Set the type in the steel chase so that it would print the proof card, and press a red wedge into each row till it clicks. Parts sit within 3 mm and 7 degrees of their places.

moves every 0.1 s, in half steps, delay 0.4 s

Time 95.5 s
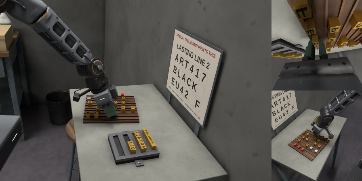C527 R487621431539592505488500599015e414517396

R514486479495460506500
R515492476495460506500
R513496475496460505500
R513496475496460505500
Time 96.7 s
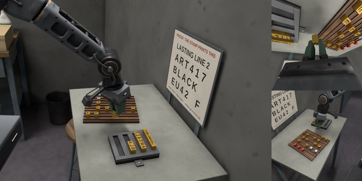C527 R493611420517597520423500563015e418516388

R511500471506460501500
R511500469506460501500
R511500469507460500500
R512500470507460500500
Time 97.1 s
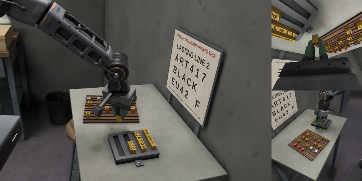C527 R496611414509596525408499538015e421518385

R511500469508460497500
R510500467508462497500
R508502468510462497500
R510506470510464497500
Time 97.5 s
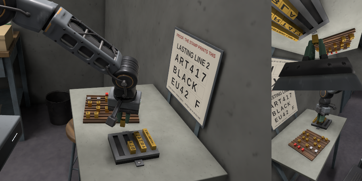C527 R498611408501595530401497513015e426521381

R509512475506478498500
R506514485
R504510495500498500500
R502504499
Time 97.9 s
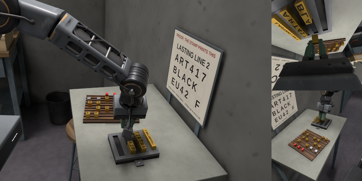C527 R500611401492593536402499481015e430524378

hold
hold
hold
R500516500500500503500
